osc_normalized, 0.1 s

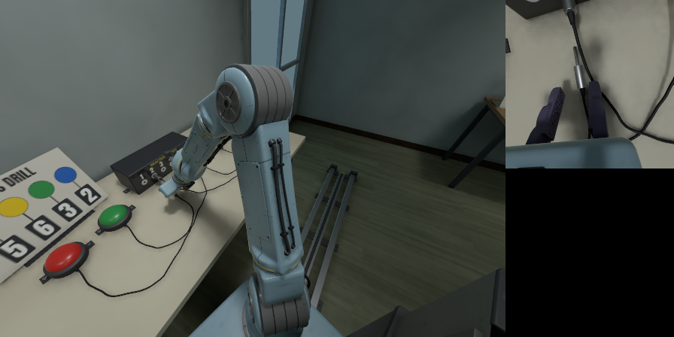R 551 -1 50, 58 15 -80, 26 -97 1, 33. Base. Camera 2 127 557, 56 -51 -65, -68 -73 0

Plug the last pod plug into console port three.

[-0.026, 0.008, -0.037, 0.000, 0.000, 0.000, 0.36, 0.000, 0.000, 0.000]
